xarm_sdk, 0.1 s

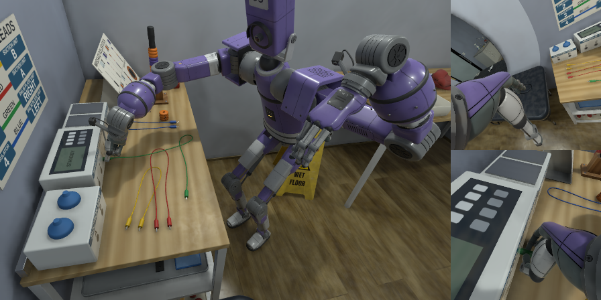R 680 -218 806, 50 19 -85, -40 -81 -42, 0, tips 18 38 105, 19 60 107, 6 46 62, -10 44 55. L 373 389 1165, 0 0 -100, -100 0 0, 96, tips 15 12 123, 21 -106 124, 4 -106 125, -13 -107 122. Base. Camera 828 603 1517, -52 -57 -64, -78 62 8
right.set_servo_cartesian([680.2, -218.2, 806.3, -153.6, -19.2, -35.7])
right.set_gripper_position(3)
right.move_thumb(17.5, 37.7, 105.1)
right.move_index(18.7, 60.4, 106.8)
right.move_middle(6.3, 45.7, 62.3)
right.move_ring(-9.9, 43.8, 55.0)
left.set_servo_cartesian([372.5, 389.4, 1164.6, 180.0, 0.0, -90.0])
left.set_gripper_position(850)
left.move_thumb(15.0, 12.0, 123.1)
left.move_index(21.1, -105.7, 124.2)
left.move_middle(4.0, -106.2, 125.3)
left.move_ring(-12.6, -106.9, 121.5)
base.move(0.0, 0.0, 0.0)

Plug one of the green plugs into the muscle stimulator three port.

right.set_servo_cartesian([679.6, -217.7, 806.2, -153.6, -19.2, -35.7])
right.set_gripper_position(0)
right.move_thumb(17.5, 40.7, 104.1)
right.move_index(18.7, 57.4, 105.8)
right.move_middle(6.3, 45.7, 61.3)
right.move_ring(-9.9, 43.9, 55.0)
left.set_servo_cartesian([372.3, 389.5, 1164.7, 180.0, 0.0, -90.0])
base.move(0.2, 0.0, 0.0)
